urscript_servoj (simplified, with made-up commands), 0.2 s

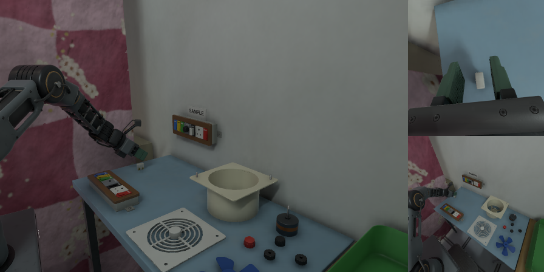R joints -49 54 77 105 -35 106, 565 424 868, 76 4 -65, 5 -100 1, 39. Torso joints 462. Base. Camera 207 -607 1242, 52 81 -27, 84 -55 -1
servoj([-0.8571, 0.9390, 1.3444, 1.8254, -0.6077, 1.8496])
rq_move(149)
set_torso([0.462])
set_base([0.000, 0.000, 0.0000])

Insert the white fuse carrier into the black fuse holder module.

servoj([-0.8565, 0.9414, 1.3440, 1.8215, -0.6051, 1.8525])
set_base([0.000, 0.000, 0.0002])
